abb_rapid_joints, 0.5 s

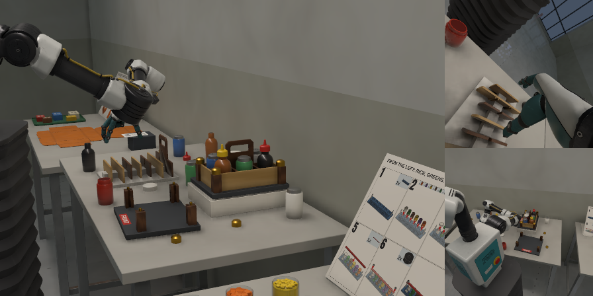R joints 12 55 96 96 -97 -98, 399 -393 1006, 25 7 -97, -27 96 0, 96, tips 15 -12 123, 23 106 124, 6 106 125, -10 41 66, -21 39 60. Torso joints 457. Base. Camera -1653 -614 1431, 97 -6 -23, -6 -100 -2
MoveAbsJ [12.4,55.4,96.0,95.7,-97.0,-97.7], vmax, fine, tool0;
g_MoveTo 96.0;
Set_thumb [15.0,-12.3,123.0];
Set_index [23.2,105.6,124.3];
Set_middle [5.9,106.2,125.3];
Set_ring [-10.2,40.5,66.4];
Set_little [-21.4,39.0,59.6];
Set_torso [457.0];
Set_base [0.0,0.0,0.0];

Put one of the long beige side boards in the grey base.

MoveAbsJ [12.4,55.5,96.0,95.7,-96.9,-97.8], vmax, fine, tool0;
Set_thumb [14.9,-11.9,123.1];
Set_ring [-9.9,40.1,66.7];
Set_little [-20.9,39.4,59.9];
Set_base [3.2,6.2,3.3];
